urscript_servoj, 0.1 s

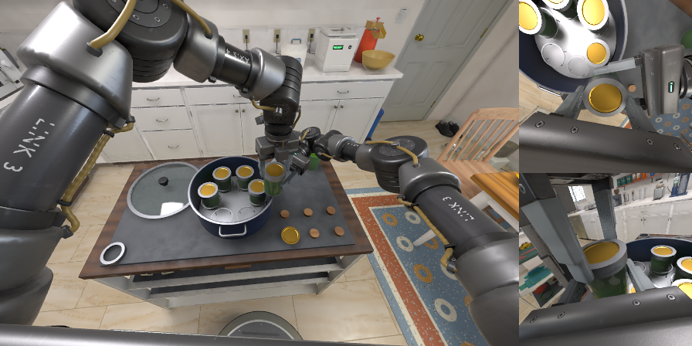R joints 80 9 -120 43 11 97 -111, 539 -26 217, -73 65 -22, 67 75 1, 68. L joints 120 -12 -130 82 -47 35 -153, 539 -25 259, 0 0 -100, 36 -93 0, 72. Torso joints 809. Camera 131 5 684, 68 3 -73, 4 -100 0
servoj([1.3917, 0.1568, -2.0976, 0.7545, 0.1986, 1.6991, -1.9323]) # right
rq_move(97) # right
servoj([2.0981, -0.2028, -2.2652, 1.4252, -0.8277, 0.6138, -2.6673]) # left
rq_move(88) # left
set_torso([0.809])

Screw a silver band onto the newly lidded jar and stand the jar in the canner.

servoj([1.3851, 0.1333, -2.0980, 0.7129, 0.1952, 1.7506, -1.9395]) # right
rq_move(119) # right
servoj([2.1015, -0.2055, -2.2706, 1.4301, -0.8184, 0.6176, -2.7010]) # left
rq_move(110) # left
